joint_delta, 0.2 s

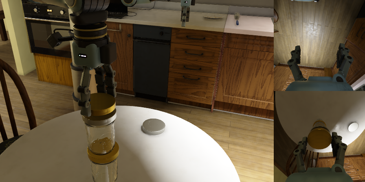R joints 25 61 49 53 -91 -25, 367 -743 235, 1 1 -100, 17 99 1, 74. L joints 26 0 88 0 -114 0, 501 241 187, 0 0 -100, 0 100 0, 104. Torso joints 556. Camera 560 -1207 527, -19 86 -47, 98 22 1

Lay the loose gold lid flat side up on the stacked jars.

R500498500494503500494
